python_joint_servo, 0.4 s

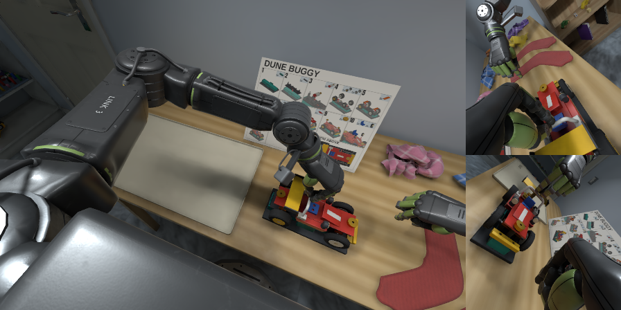R joints 18 75 -34 100 125 -50 -88, 411 -311 108, 23 20 -95, 19 95 25, 0, tips 21 44 80, 17 48 124, 6 43 75, -10 40 66, -22 39 60. L joints 85 21 -99 106 88 -44 -8, 362 -80 154, -1 0 -100, 4 100 0, 0, tips 15 -43 123, 25 -51 126, 5 -51 125, -10 -40 59, -21 -40 54. Torso joints 449. Base. Head 22 55. Camera 90 25 628, 53 22 -82, 38 -93 0
right.servo_j([0.306, 1.311, -0.601, 1.739, 2.173, -0.880, -1.537])
right.gripper.move(0.000)
right.move_thumb(0.021, 0.044, 0.080)
right.move_index(0.017, 0.048, 0.124)
right.move_middle(0.006, 0.043, 0.075)
right.move_ring(-0.010, 0.040, 0.066)
right.move_little(-0.022, 0.039, 0.060)
left.servo_j([1.483, 0.361, -1.725, 1.853, 1.531, -0.775, -0.144])
left.gripper.move(0.000)
left.move_thumb(0.015, -0.043, 0.123)
left.move_index(0.025, -0.051, 0.126)
left.move_middle(0.005, -0.051, 0.125)
left.move_ring(-0.010, -0.040, 0.059)
left.move_little(-0.021, -0.040, 0.054)
torso.move(0.449)
base.move(0.000, 0.000, 0.000)
head.move(0.388, 0.955)

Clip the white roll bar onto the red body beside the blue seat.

right.servo_j([0.313, 1.311, -0.601, 1.738, 2.171, -0.886, -1.530])
right.move_index(0.017, 0.048, 0.125)
right.move_middle(0.006, 0.044, 0.075)
left.servo_j([1.474, 0.355, -1.758, 1.834, 1.528, -0.742, -0.160])
left.move_thumb(0.015, -0.047, 0.121)
left.move_index(0.023, -0.047, 0.124)
left.move_middle(0.005, -0.049, 0.124)
left.move_ring(-0.010, -0.041, 0.061)
left.move_little(-0.021, -0.041, 0.054)
torso.move(0.447)
